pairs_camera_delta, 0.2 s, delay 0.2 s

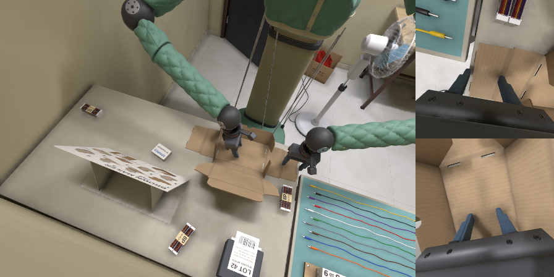R 131 48 954, 26 60 76, -30 80 -52, 50. L 361 113 927, -11 52 85, -95 -31 7, 62. Base. Camera 1641, 5 -53 -84

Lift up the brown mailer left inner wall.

R: position x=+0 y=+4 z=+7 rotation rx=+0.0 ry=+0.1 rz=+0.1 grip=+1 | L: position x=+0 y=+1 z=+2 rotation rx=+0.0 ry=+0.1 rz=-0.1 | base forward=+0 left=+0 turn_left=+0.0
